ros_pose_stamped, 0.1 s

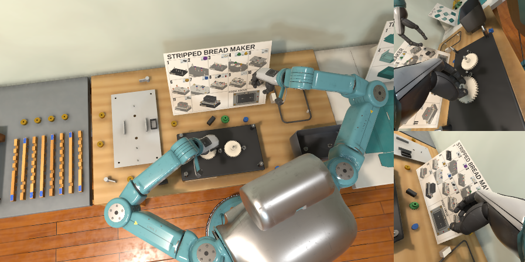R 500 -242 203, 0 0 -100, 98 22 0, 26, tips 15 26 125, 24 67 126, 6 67 125. L 411 46 105, 4 3 -100, -14 99 2, 9, tips 16 -34 124, 24 -58 125, 7 -58 125. Base. Camera 183 224 1195, 28 -16 -95, -50 -86 0
right_pose: {position: {x: 0.4998, y: -0.2416, z: 0.2029}, orientation: {x: 0.626, y: 0.780, z: -0.001, w: 0.001}}
right_gripper: {position: 0.0259}
right_thumb: {thumb_x: 0.0145, thumb_y: 0.0263, thumb_z: 0.1246}
right_index: {index_x: 0.0241, index_y: 0.0673, index_z: 0.1256}
right_middle: {middle_x: 0.0062, middle_y: 0.0670, middle_z: 0.1253}
left_pose: {position: {x: 0.4114, y: 0.0464, z: 0.1055}, orientation: {x: -0.069, y: 0.997, z: 0.012, w: 0.019}}
left_gripper: {position: 0.0093}
left_thumb: {thumb_x: 0.0155, thumb_y: -0.0337, thumb_z: 0.1245}
left_index: {index_x: 0.0238, index_y: -0.0584, index_z: 0.1248}
left_middle: {middle_x: 0.0066, middle_y: -0.0576, middle_z: 0.1252}
base: {forward: 0.0000, left: 0.0000, turn_left: 0.000}

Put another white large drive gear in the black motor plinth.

right_thumb: {thumb_x: 0.0147, thumb_y: 0.0262, thumb_z: 0.1247}
right_index: {index_x: 0.0239, index_y: 0.0681, index_z: 0.1255}
left_pose: {position: {x: 0.4114, y: 0.0464, z: 0.1006}, orientation: {x: -0.069, y: 0.997, z: 0.012, w: 0.019}}
left_gripper: {position: 0.0000}
left_thumb: {thumb_x: 0.0154, thumb_y: -0.0421, thumb_z: 0.1222}
left_index: {index_x: 0.0238, index_y: -0.0564, index_z: 0.1238}
left_middle: {middle_x: 0.0058, middle_y: -0.0515, middle_z: 0.1219}
base: {forward: 0.0000, left: 0.0003, turn_left: 0.000}
